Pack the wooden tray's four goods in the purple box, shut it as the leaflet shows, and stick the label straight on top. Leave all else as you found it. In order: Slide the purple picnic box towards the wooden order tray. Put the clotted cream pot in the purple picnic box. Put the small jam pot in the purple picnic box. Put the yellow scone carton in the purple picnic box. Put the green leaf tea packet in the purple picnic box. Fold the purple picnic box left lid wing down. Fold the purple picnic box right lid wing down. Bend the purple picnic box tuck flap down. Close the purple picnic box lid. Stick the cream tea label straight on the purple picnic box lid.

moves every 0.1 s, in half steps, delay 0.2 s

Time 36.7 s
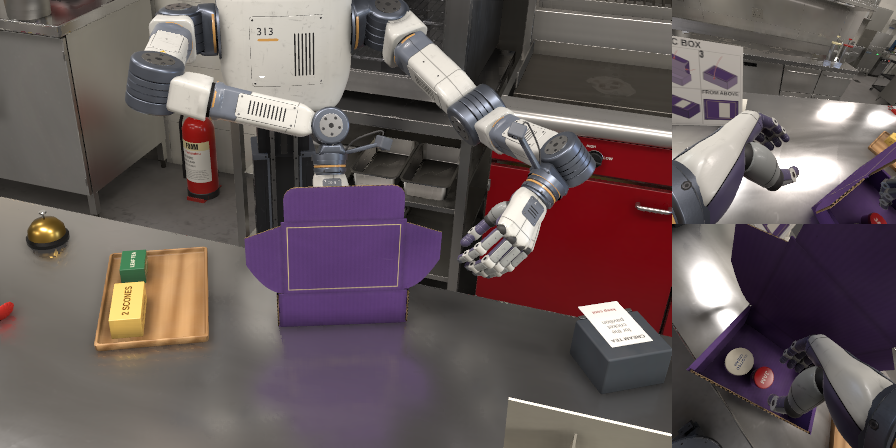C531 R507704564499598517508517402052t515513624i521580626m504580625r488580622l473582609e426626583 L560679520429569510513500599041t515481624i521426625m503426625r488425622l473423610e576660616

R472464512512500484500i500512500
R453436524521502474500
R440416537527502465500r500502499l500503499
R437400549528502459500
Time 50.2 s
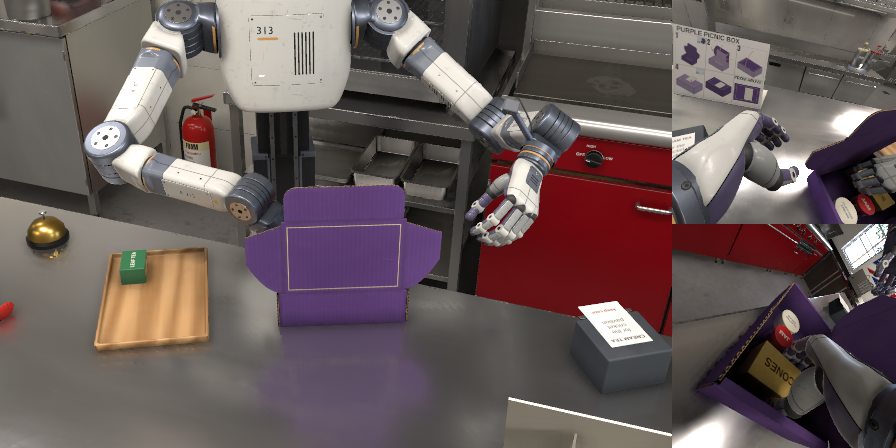C531 R494724554502599483599500510061t515507625i521583626m503583626r487583622l472580609e398673595 L567679542428570494492500600041t515481624i521426625m503426625r488425622l473423610e593679645

R500496500
R500476500l500503500
R500452500t500501500
R500426500
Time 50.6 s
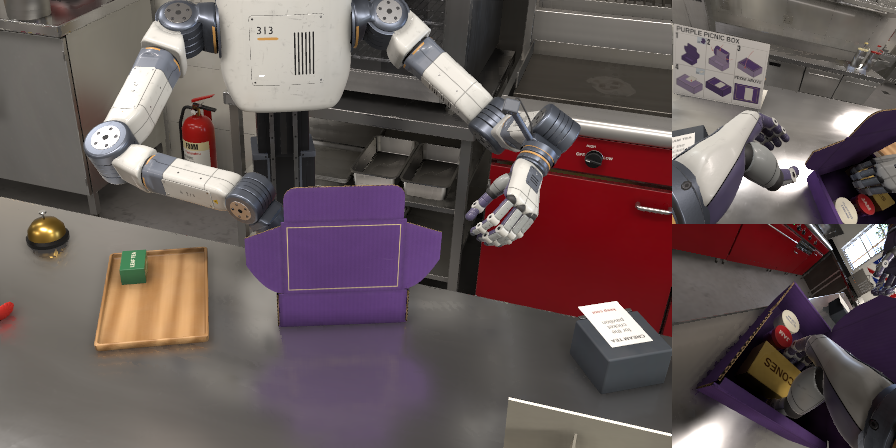C531 R494722554502599483599500510061t515508625i521584626m503585626r487585622l472587609e398672595 L567679542428570494492500600041t515481624i521426625m503426625r488425622l473423610e593679645

R500414500
R500422500l501499500
R500444500
R500470500
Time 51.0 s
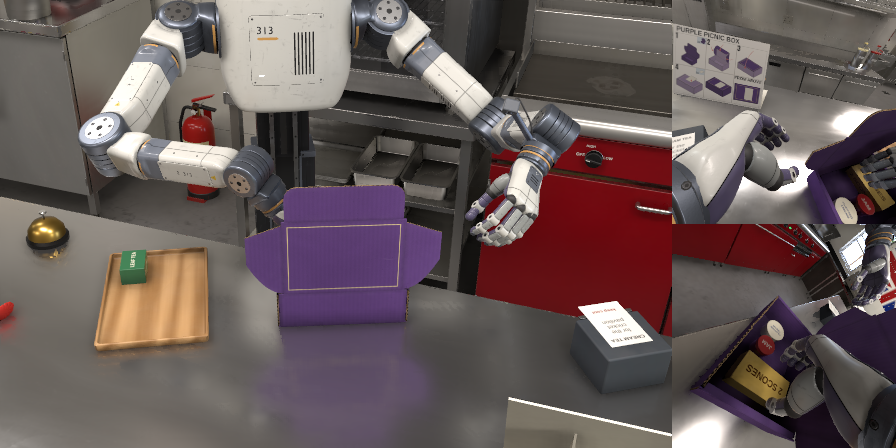C531 R494707554502599483599500510060t515509625i521584626m503585626r487585622l472587609e397666592 L567679542428570494492500600041t515481624i521426625m503426625r488425622l473423610e593679645

hold
hold
hold
R486498517498508500500t500488500i500513500m501512500r500513500l499510497
R470494538494518501500t500485500i500514500m501516500r500516500l499513496e451494515
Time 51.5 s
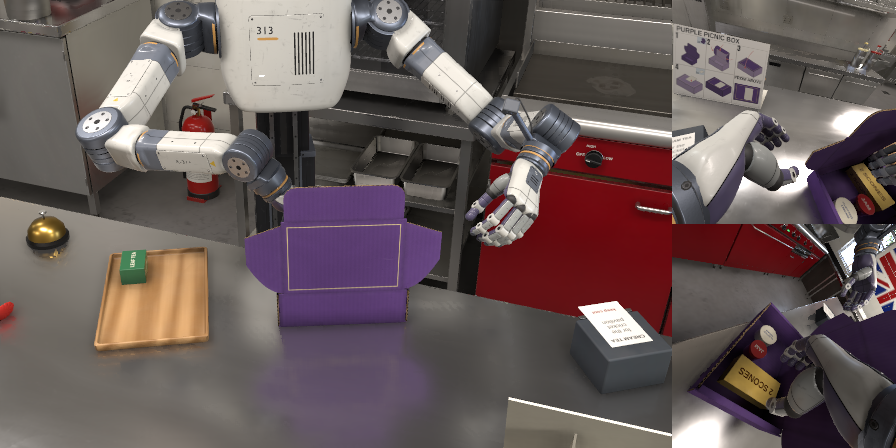C531 R494703554502599483599500510060t515509625i521584626m503585626r487585622l473586609e397664592 L567679542428570494492500600041t515481624i521426625m503426625r488425622l473423610e593679645

R455490561492528500500i500511500r500512499
R447486574492534500500i500506499r500505499l500505498
R443486577492538500500
R444488571492538500500i500502500
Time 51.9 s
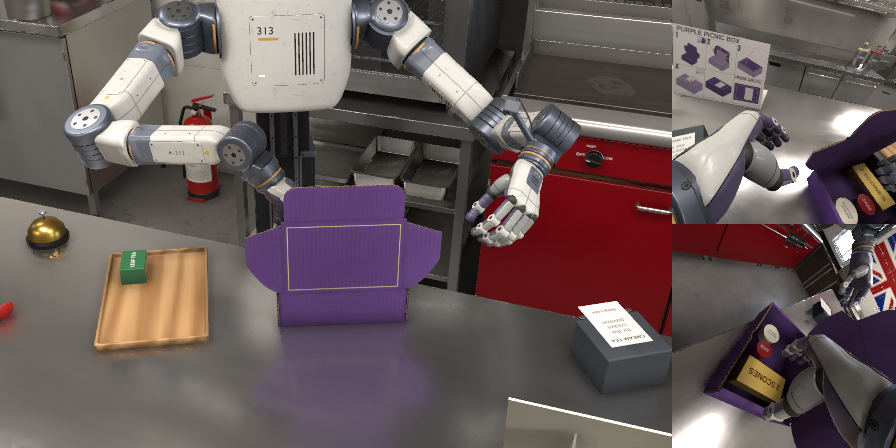C531 R487701562499598479600500496090t515494625i521598626m504600626r487600621l472599605e384664596 L567679542428569494492500600041t515481624i521426625m503426625r488425622l473423610e593679645

R442490552493538502500
R437494532493540502500
R430500500493540504500
R427508476493538504500
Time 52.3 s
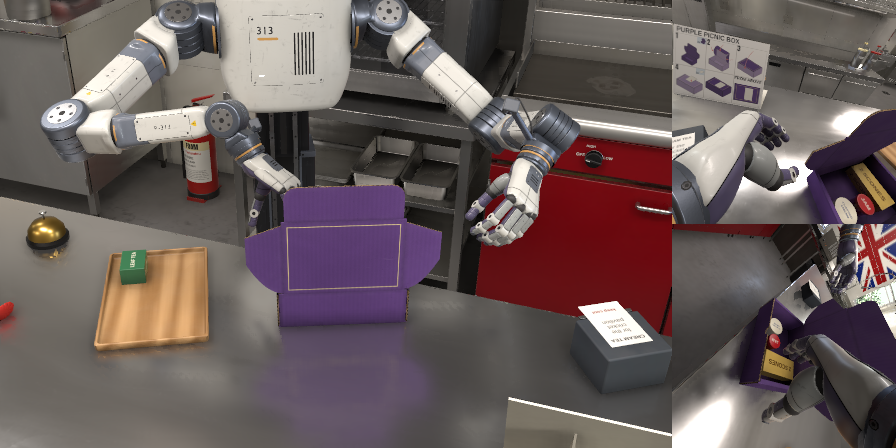C531 R475699575492596474595500469092t515494625i521601626m504600626r487600621l472600605e373664604 L567679542428569494492500600041t515481624i521426625m503426625r488425622l473423610e593679645

R424510457495538505500
R423512451494538507500
R421512450492538506500
R421514459492538506500
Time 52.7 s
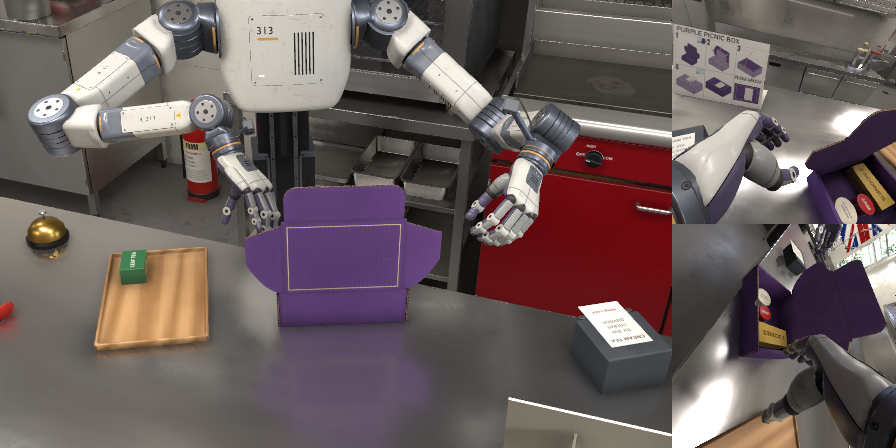C531 R459700569482595473583500444092t515494625i521600626m504600626r487600621l472600605e366664610 L567679542428570494492500600041t515481624i521426625m503426625r488425622l473423610e593679645

R420514475494538507500e474490525
R419516493494538509500e471490526
R417518513496540509500
R415522527496540509500
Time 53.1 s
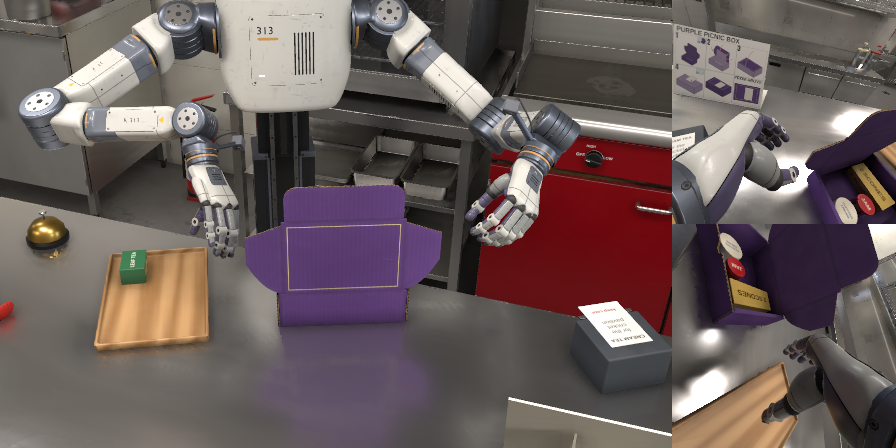C531 R440703562469592476562500422092t515494625i521600626m504600626r487600621l472600605e360662615 L567679542428570494492500600041t515481624i521426625m503426625r488425622l473423610e593679645

R416522533496538509500
R415522535498538510500
R416522533498538508500
R418520532498536508500
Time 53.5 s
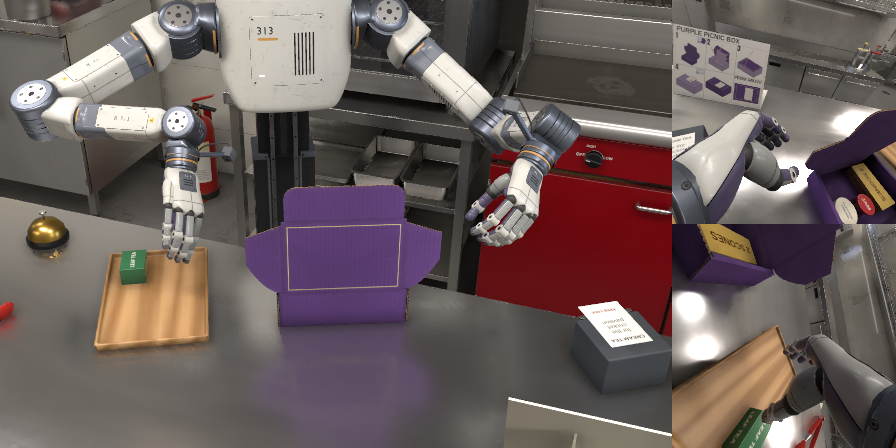C531 R425707568459590482541500409092t515494625i521600626m504600626r487600621l472600605e353661623 L567679542428570494492500600041t515481624i521426625m503426625r488425622l473423610e593679645

R432518527498530508500
R452512519499522506500
R475506508499512504500
hold
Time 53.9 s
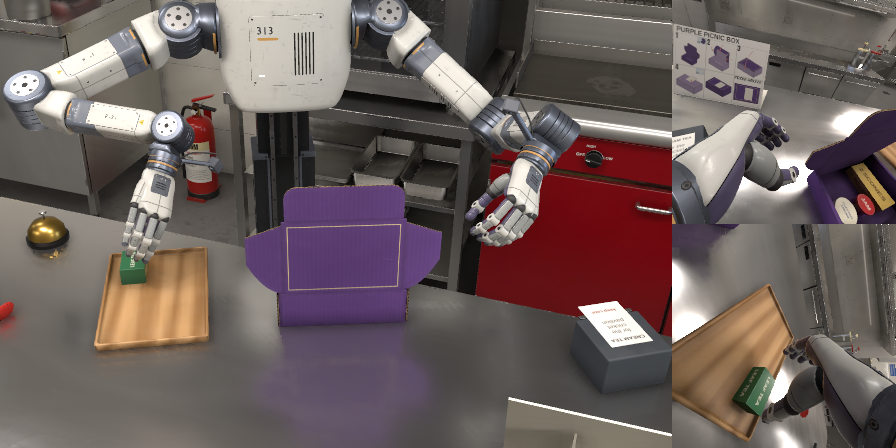C531 R409711574452587491519500402092t515494625i521600626m504600626r487600621l472600605e349659630 L567679542428570494492500600041t515481624i521426625m503426625r488425622l473423610e593679645

hold
hold
R502520500t500502500i500499500r500496500l500497502
R500542502t500512502i500494501m500497500
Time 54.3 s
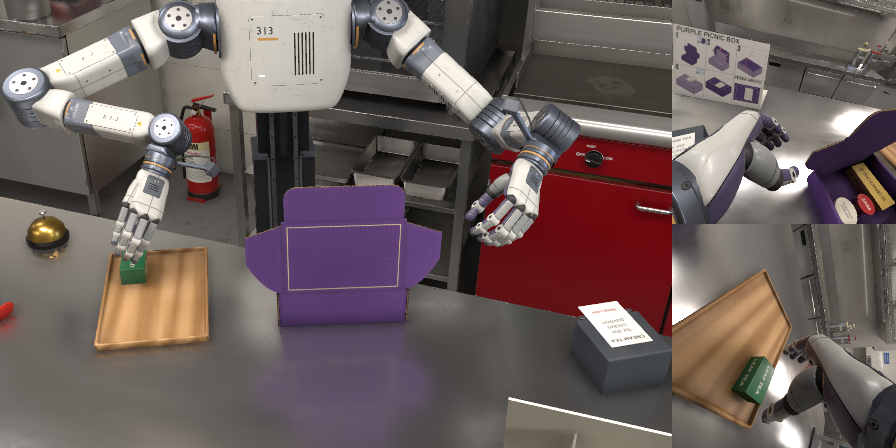C531 R407711575451587493515500401092t515494625i521600626m504600626r487600621l472600605e348659630 L567679542428570494492500600041t515481624i521426625m503426625r488425622l473423610e593679645

R500554502t500502501i500499501m500499500e506514499
R500554502500502500500t500512501i500494501m500496500
R502546500t500497498i500499499
R502538500t500504500i500498500
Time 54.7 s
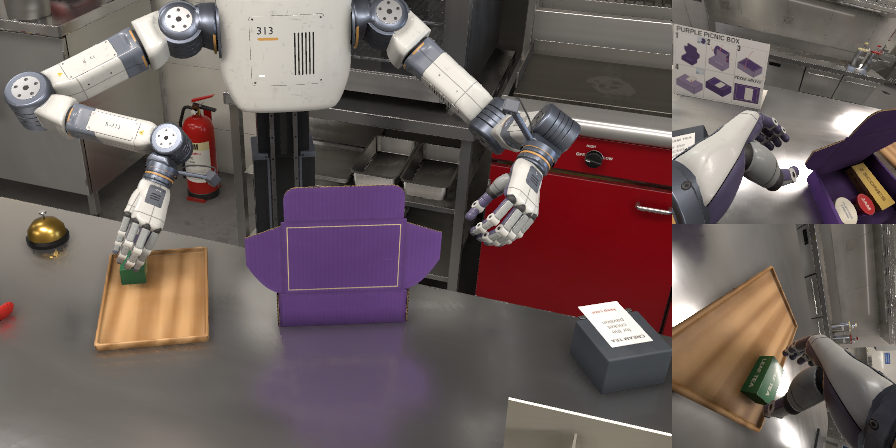C531 R407719575451587493515500401084t515499626i521598626m504599626r487597621l472597606e350662630 L567679542428570494492500600041t515481624i521426625m503426625r488425622l473423610e593679645

R500520500t501514500i500493500m500494500
Rt501523500i500488501m500492500
Rt500492499i500502499m500501500
R500500500t500486498i500505499
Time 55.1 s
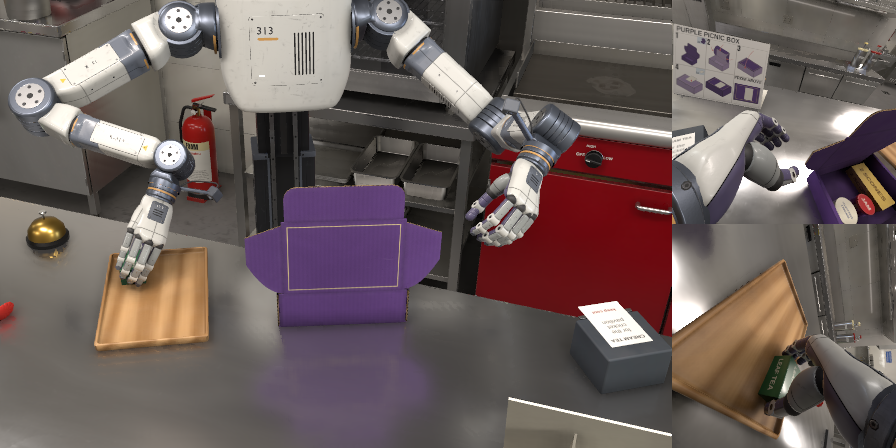C531 R407726575451587493514500401068t515509626i521591627m504593626r487597621l472597606e350664630 L567679542428570494492500600041t515481624i521426625m503426625r488425622l473423610e593679645

Rt500484497i500506498m499505499
Rt500498498i500497499m500494499r500493500l500498501
Rt500511500i500488500m500488500r500488500l500493503
Rt500506501i500497501m500499501r500493500
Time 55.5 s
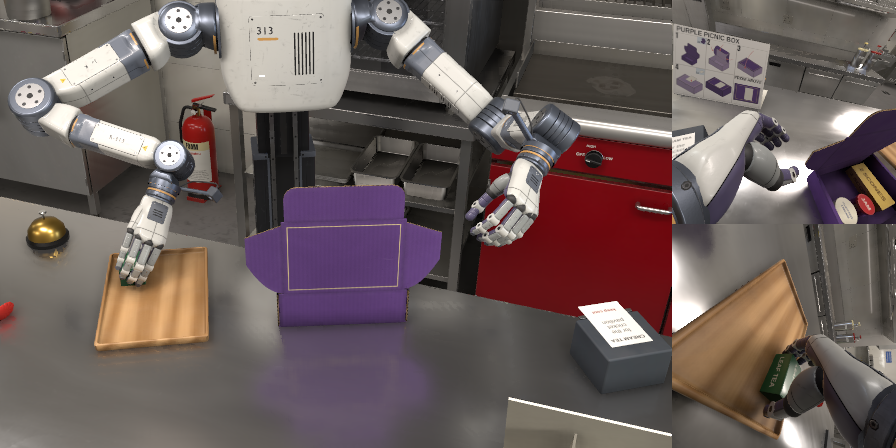C531 R407726575451587493515500401083t515496624i521595625m504595625r487595621l472597606e350664630 L567679542428570494492500600041t515481624i521426625m503426625r488425622l473423610e593679645

Rt500515500i500493500m500497500r500495500l501492502
Rt501525498i500488499m500495499r500496500l500494501
Rt502533496i499482499m500490499l500496500
R500496500t501529496r501495500
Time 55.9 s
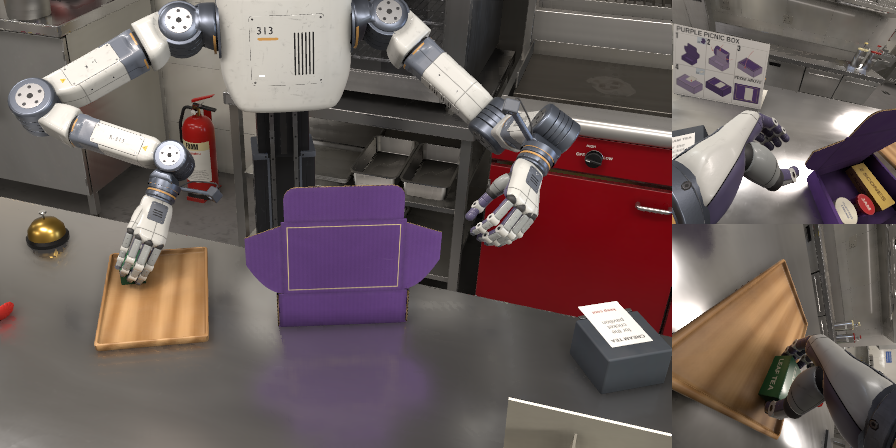C531 R407726575451587493515500401067t515507625i521588626m504589625r487587621l473588609e350664630 L567679542428570494492500600041t515481624i521426625m503426625r488425622l473423610e593679645

R500474500i500483499m500491499l500497500
R502448499t500525496i500484499m500492499
R507426496500498500500t500523497i500485499
R516422492500494500500t499522497i500486499m500493499
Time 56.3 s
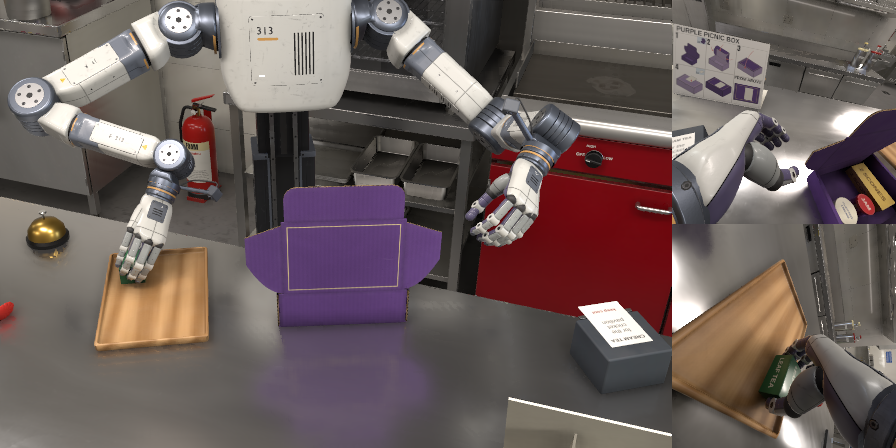C531 R407720575451587493515500401064t516509625i521587625m504587625r487587621l473583609e350662630 L567679542428570494492500600041t515481624i521426625m503426625r488425622l473423610e593679645

R543440475500484500500t499520498i500488499m500494499r500496500
R569468459500474500500t499518499i500490500m500495500e534512453
R588494449500466500500t499516499m500496500r500497500e548522444
R594506444500464500500t499515499i500491500e550526446
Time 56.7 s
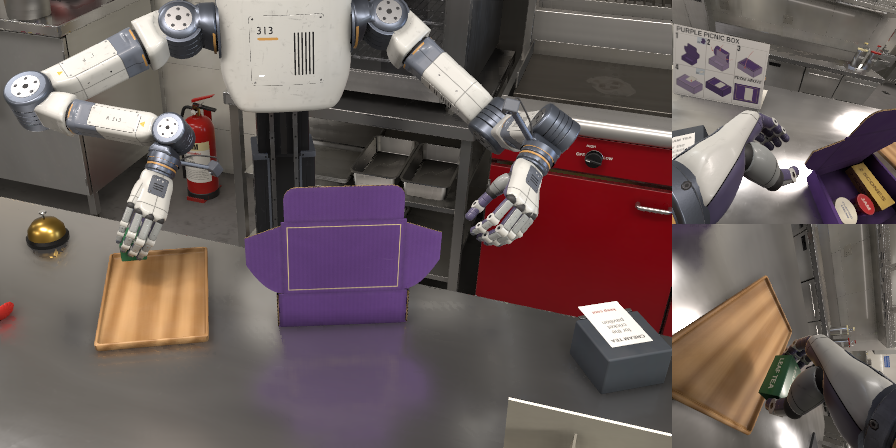C531 R415709571452587488525500403064t516507624i521586625m504587625r487586621l472583609e353662624 L567679543428570494492500600041t515481624i521426625m503426625r488425622l473423610e593679645

R594512444500464500500t499516499e553526449
R593510448500464500500t500517499i500490500e552522453
R597508457498464500500e552518455
R599502474499462498500t500518499
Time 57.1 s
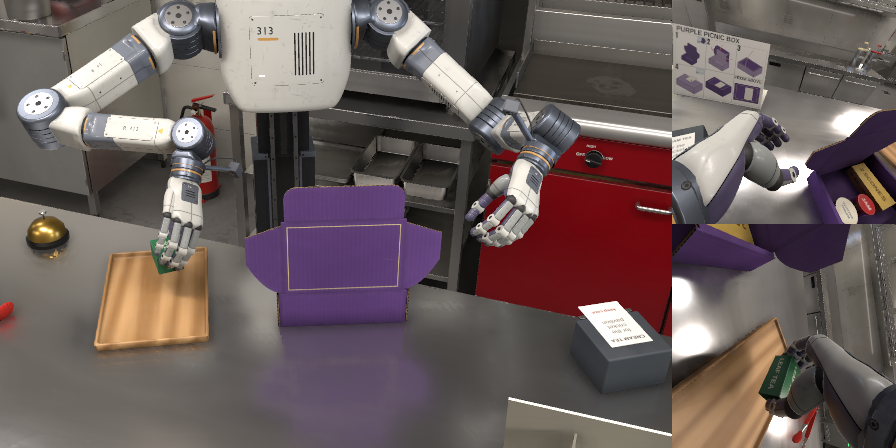C531 R432710560455587478546501411065t515507624i521587625m504587625r487587621l472583609e364667613 L567679542428570494492500600041t515481624i521426625m503426625r488425622l473423610e593679645

R599492499499462498500
R597482523500462500500
R597474542500462500500
R595470551500464500500e547500468
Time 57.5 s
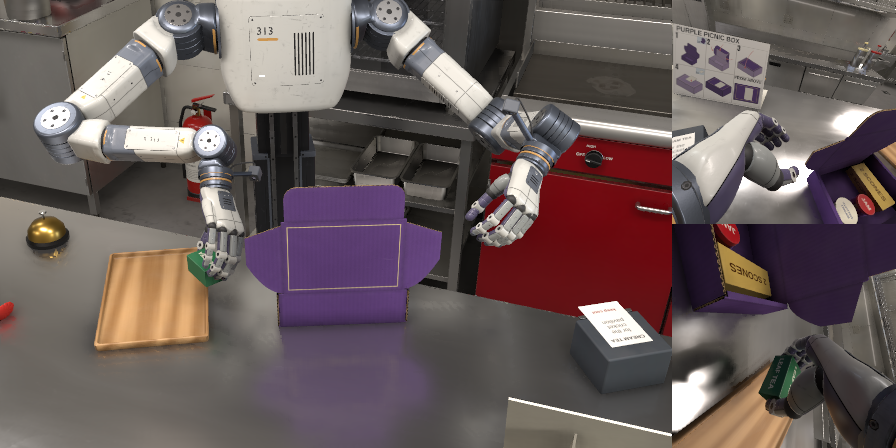C531 R453710556463587467567500426065t515507624i521587625m504587625r487587621l472583609e374669606 L567679542428570494492500600041t515481624i521426625m503426625r488425622l473423610e593679645

R592470553500464498500e544496469
R593470551500464498500
R594472545500464500500
R594476535500464500500
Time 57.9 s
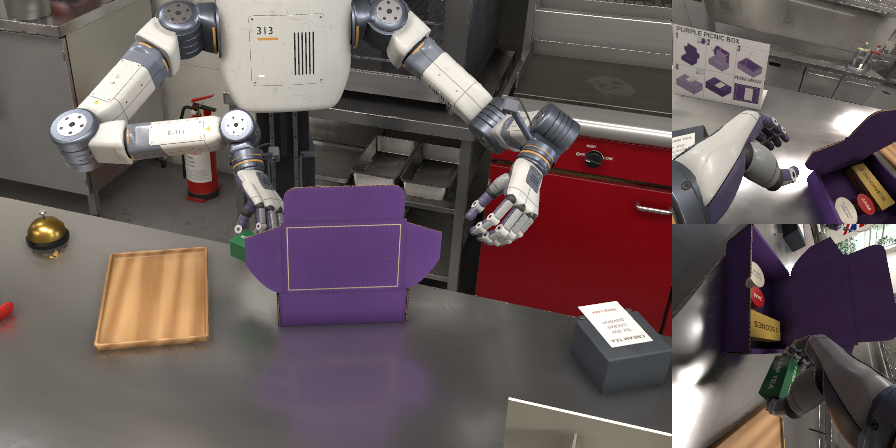C531 R473704566473587458584500446065t515507624i521587625m504587625r487587621l472583609e384669599 L567679542428570494492500600041t515481624i521426625m503426625r488425622l473423610e593679645

R592486510500462500500
R590496485500462498500
R585506455500462498500
R579512435500462498500e544478478
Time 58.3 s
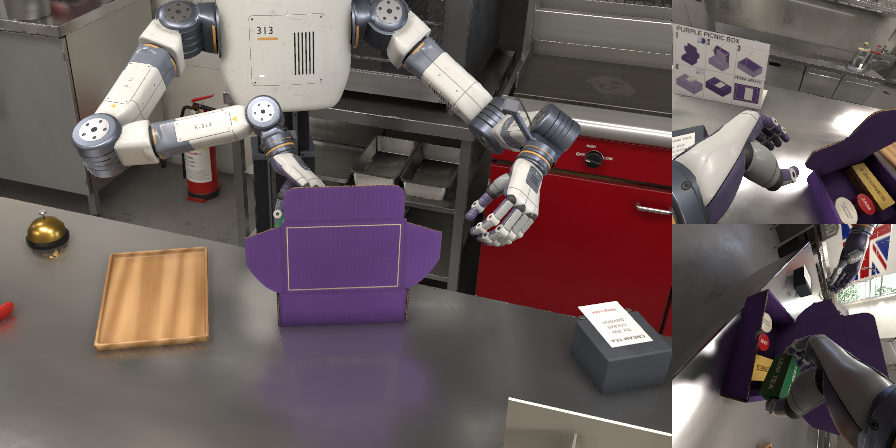C531 R492700571484586452595501470065t515507624i521587625m504587625r487587621l472583609e396668594 L567679542428570494492500600041t515481624i521426625m503426625r488425622l473423610e593679645

R575516426500464498500e546474478
R573516427500466498500t499519499i499489500
R560512438500472498500
R542508454499480498500
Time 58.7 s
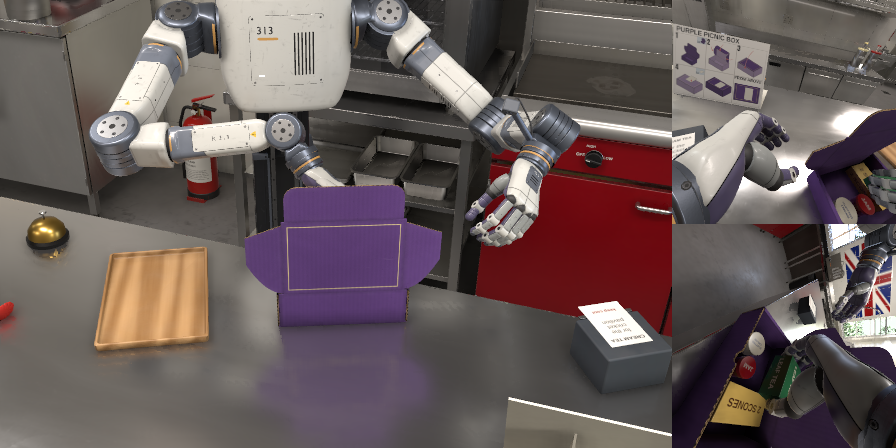C531 R510702558497587451600501496065t515507624i521587625m504587625r487587621l472583609e407664589 L567679542428570494492500600041t515481624i521426625m503426625r488425622l473423610e593679645

R521504474t500521498i500488499m501495499
Rt500522497m501494499
Rt500523497i500487499
R498500500t500522498i500488500
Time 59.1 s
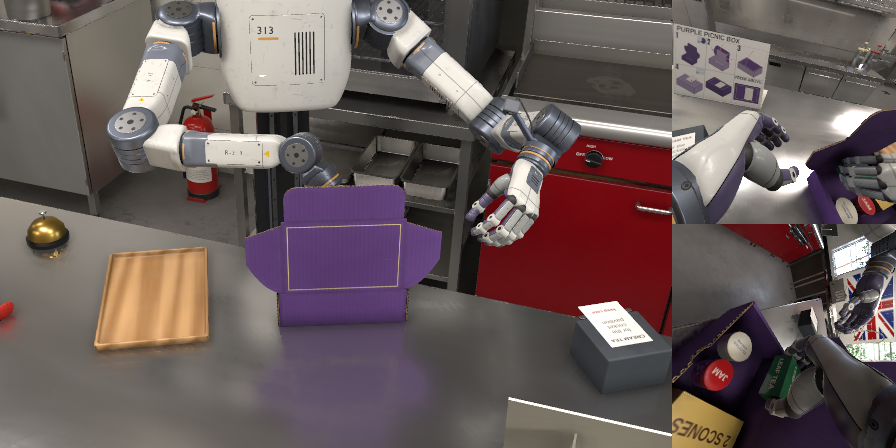C531 R518704550504587450600500508064t515507625i521586625m504587625r487587621l472583609e412662588 L567679542428570494492500600041t515481624i521426625m503426625r488425622l473423610e593679645

Rt500520499i500489500m500495500
Rt500519499i500490500
R500504500t500518499m500496500
R495524503
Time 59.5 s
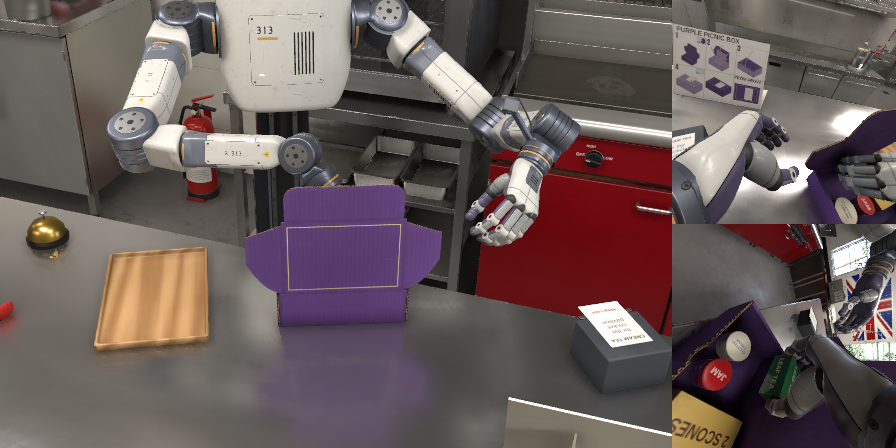C531 R517704550504587450600500508064t515507624i521586626m505587625r487587621l472583609e412663588 L567679542428570494492500600041t515481624i521426625m503426625r488425622l473423610e593679645

R491546504500498500500t500520498i499489499m500495499
R491564502
R496570501
R500566502
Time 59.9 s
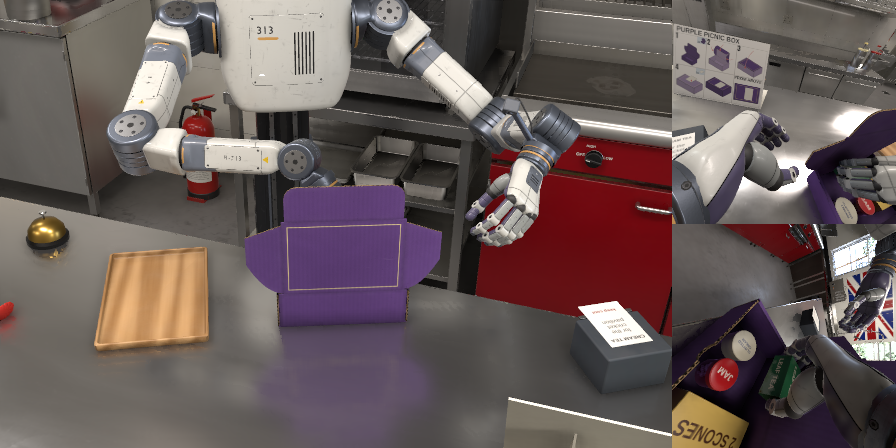C531 R516710551504587450600500508064t515507624i521586625m505587625r487587621l472583609e411667590 L567679542428570494492500600041t515481624i521426625m503426625r488425622l473423610e593679645

R502556500t501519499
R502544500
R500532500t500518499i500490500
R498516500
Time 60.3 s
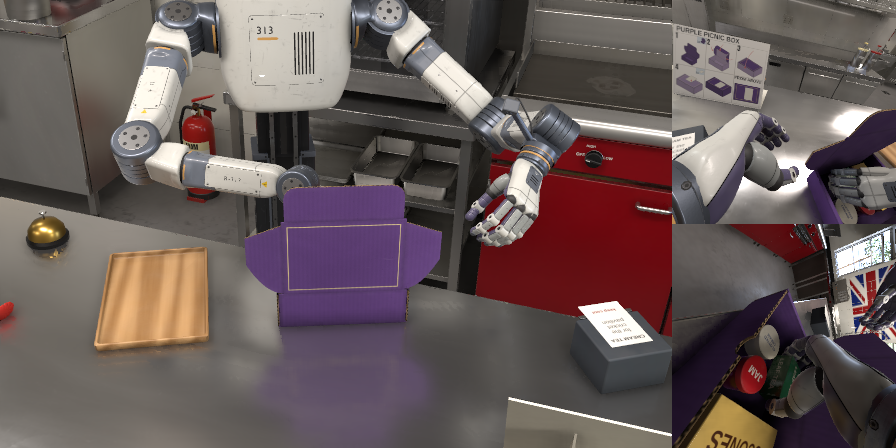C531 R516723551505587450600500508064t515507624i521586625m504587625r487587621l472583609e412673592 L567679542428570494492500600041t515481624i521426625m503426625r488425622l473423610e593679645

hold
R500500502
hold
hold
R500500500t500510500i500495500m500498500r500498500
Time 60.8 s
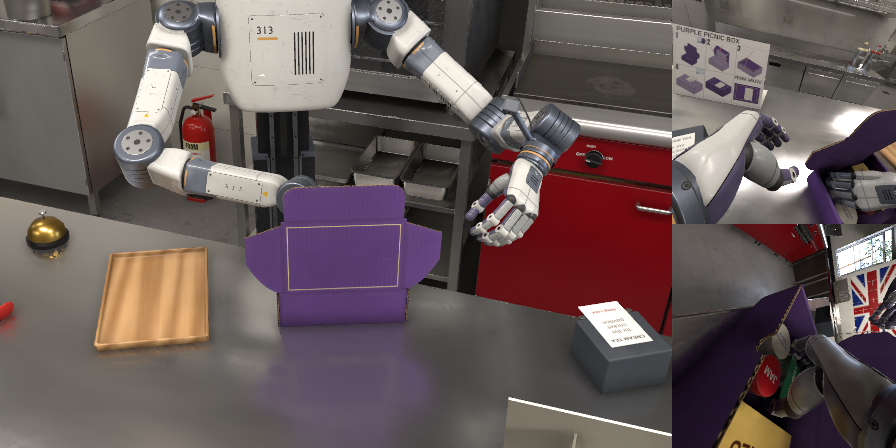C531 R516726551505587450600500508065t515507625i521586625m504587625r487586621l472583609e412674593 L567679542428570494492500600041t515481624i521426625m503426625r488425622l473423610e593679645

Rt501500500i500499500m500499500r500499500
Rt500498500i500502500m500502500r500502500l500502500
Rt500496500i500504500m500504500r500505500
Rt499495500i500506500m500507500r500507500l500510499
Ri500505500m500504500l500509498
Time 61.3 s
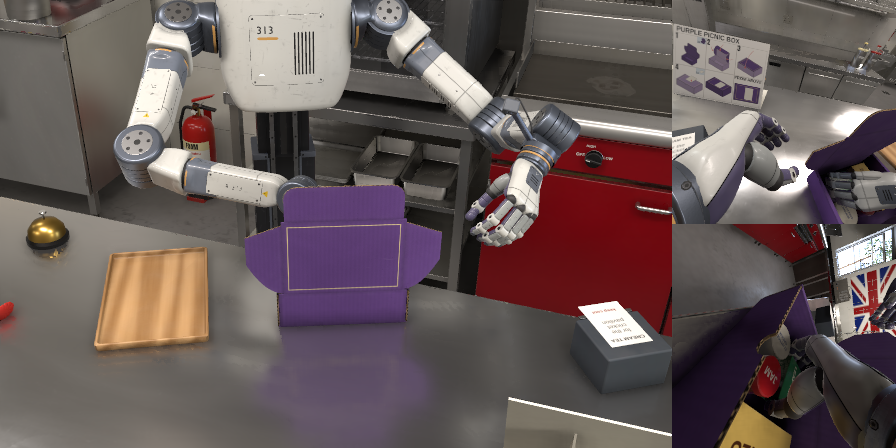C531 R516726551505587450600500508069t516504624i521588625m504588625r487588621l472584609e412674593 L567679542428570494492500600041t515481624i521426625m503426625r488425622l473423610e593679645

Rt500498500i500502500
Rl500503499
R500488500t500501500
R500464500
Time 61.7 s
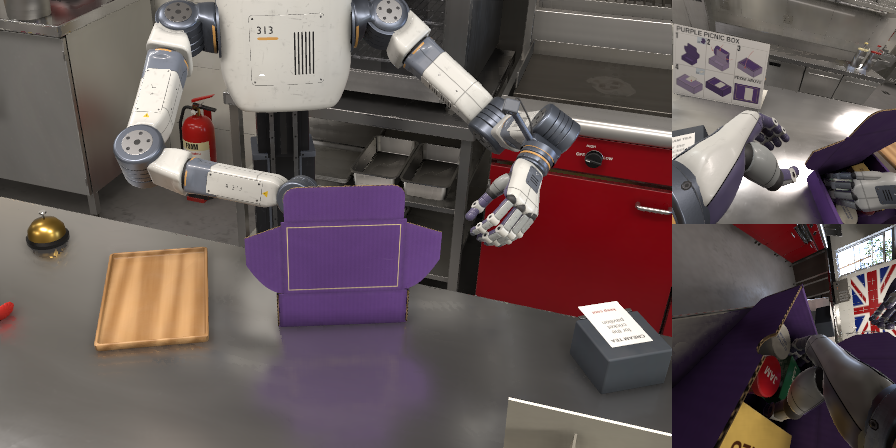C531 R516726551505587450600500508078t515500624i521593625m504593625r487594621l472593608e412674593 L567679542428570494492500600041t515481624i521426625m503426625r488425622l473423610e593679645

R500436500
R498416500e493454480
R500416498
R500430498
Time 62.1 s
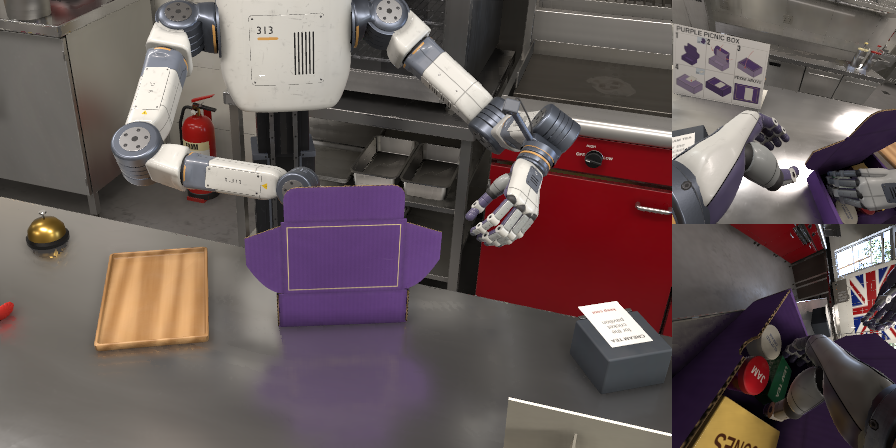C531 R516717551505587450600500509077t515501624i521593625m504593625r487594621l472594607e411668590 L567679542428570494492500600041t515481624i521426625m503426625r488425622l473423610e593679645

R500458500
R500480500
hold
hold
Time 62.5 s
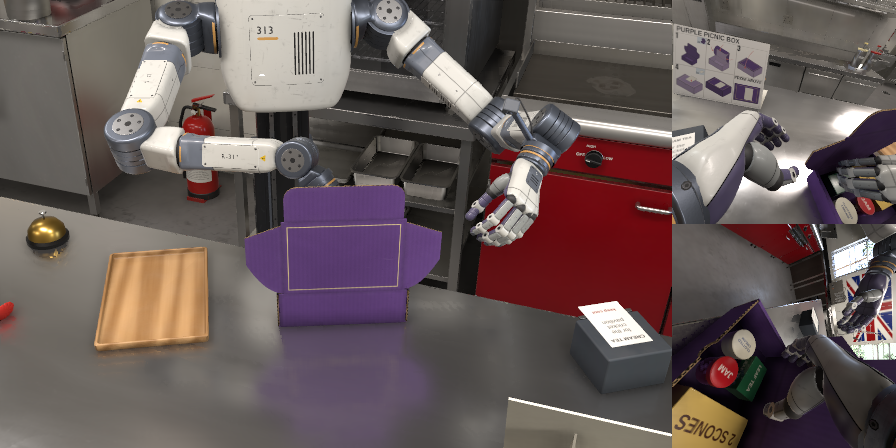C531 R516705551505587450600500508077t515501624i521593625m504593625r487594621l472594607e410663588 L567679542428570494492500600041t515481624i521426625m503426625r488425622l473423610e593679645

hold
R498500500 L498500500
R494500499500502500500 L495500497 B500500502
R488500497 L489500493500502500500 B500500505
R484502496500504500500 L484500490500504500500 B500500508
R481502493500504500500 L479500487500504500500 B500500510
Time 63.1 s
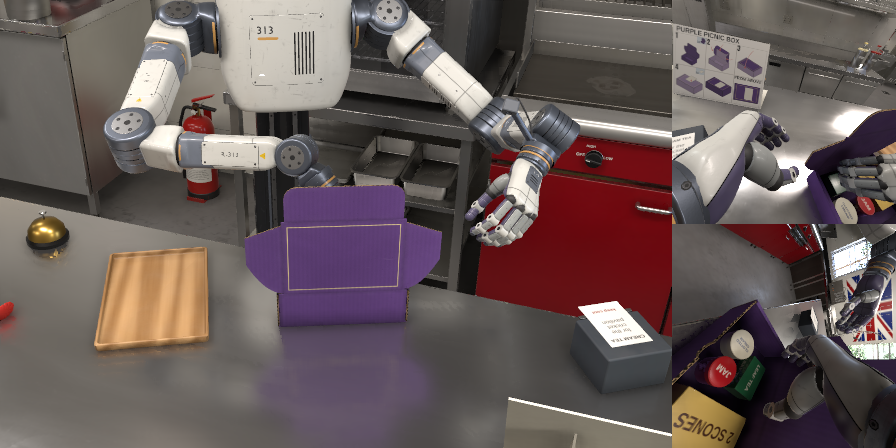C531 R516704551504587450600500508077t515501624i521593625m504593625r487594621l472594607e410663588 L566679542428570494492500600041t515481624i521426625m503426625r488425622l473423610e592679645

R475500492500506500500 L473500483500504500500 B500500512
R469500491500506500500 L468500480500506500500 B500500515
R465500492500506500500 L462500477500508500500 B500500517
R464500489500508500500 L459500476500508500500 B500500519
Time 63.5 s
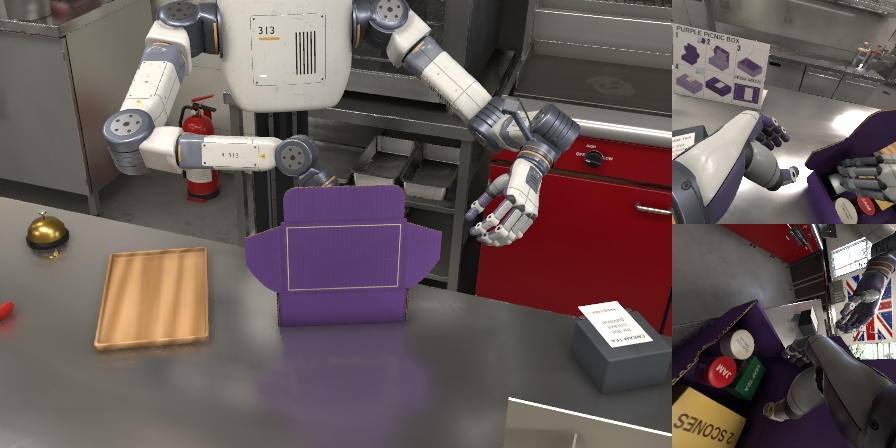C531 R516705551504587450600500508077t515501624i521593625m504593625r487594621l472594607e409663587 L567679542428570494492500600041t515481624i521426625m503426625r488425622l473423610e592678645

R460500488500508502500 L457500473500508500500 B500500520
R458500488500508502500 L453502472500508500500 B500500522
R456500487500510500500 L452500470500508500500 B500500523
R454500487500510500500 L450500469500510500500 B500500524
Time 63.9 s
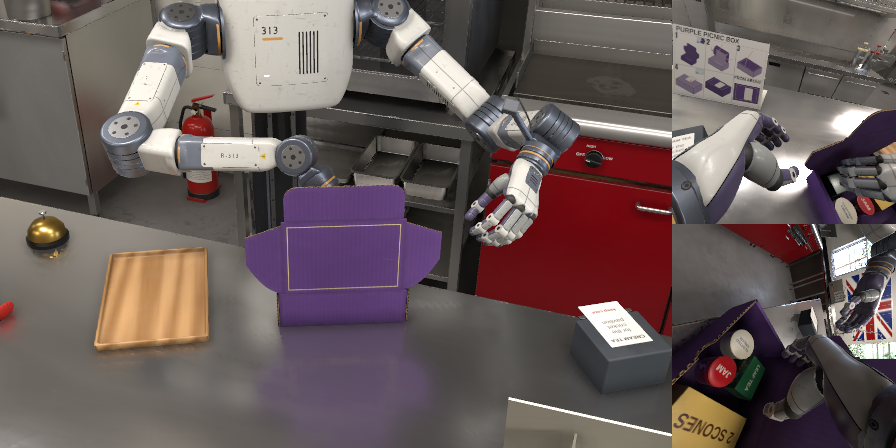C531 R516705551504587450600500508077t515501624i521593625m504593625r487594621l472594607e409663584 L566679542428569495492500600041t515481624i521426625m503426625r488425622l473423610e590678645

R452500486500510500500 L448498469500510500500 B500500524
R450500486500510500500 L448500469500510500500 B500500525
R452500486502510500500 L448500469500510500500 B500500525
R453500489500510500500 L450500469500510500500 B500500524
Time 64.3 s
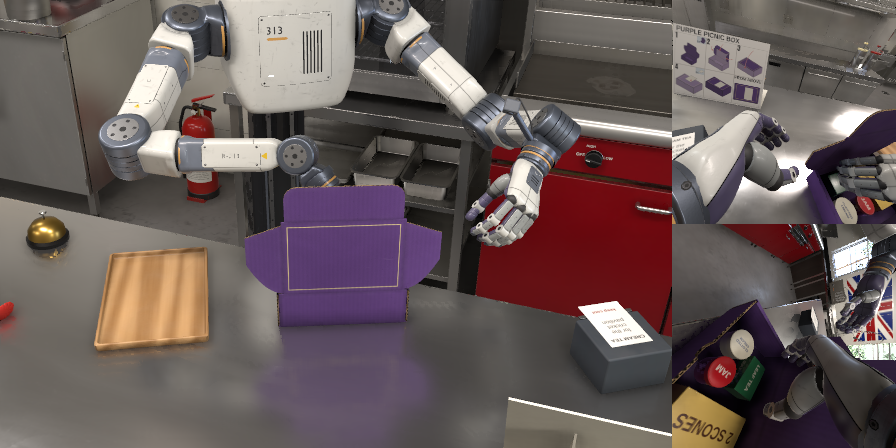C531 R516705551504586450600500508077t515501624i521593625m504593625r487594621l472594607e409663581 L567679542428569495492500600041t515481624i521426625m503426625r488425622l473423610e588676645

R456500487500510500500e461492507 L452500470500508500500 B500500522
R456500487500508500500 L453500472500508500500 B500500522
R458500488500508500500 L455500473498508500500 B500500521
R463502491500508500500 L459500476500508500500 B500500519
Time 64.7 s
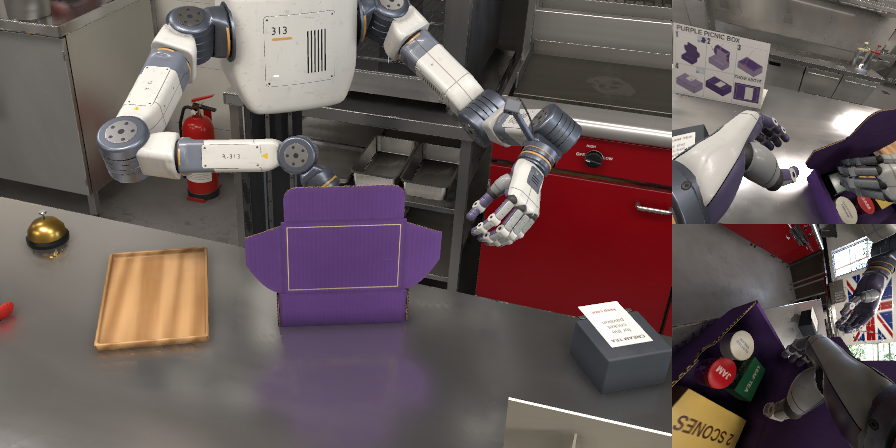C531 R516705551504587450600500508077t515501624i521593625m504593625r487594621l472594607e409662578 L567679542428569494492500600041t515481624i521426625m503426625r488425622l473423610e586674645

R467500490500506500500 L462500477500506500500 B500500517
R469500491500506500500 L468500480500506500500 B500500516
R473500492500506500500 L473502483500504500500 B500500514
R479500495 L477498486500504500500 B500500511
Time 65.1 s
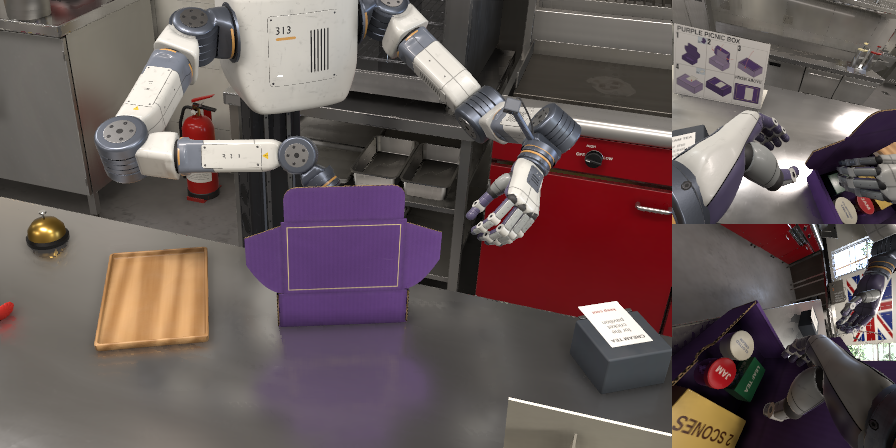C531 R517705551505587450600500509077t515501624i521593625m504593625r487594621l472594607e409662576 L567679543428569494492500600041t515481624i521426625m503426625r488425622l473423610e584672646

R484500496500504500500 L484500490 B500500508
R488500497 L487500493500502500500 B500500506
L493500494500502500500
hold
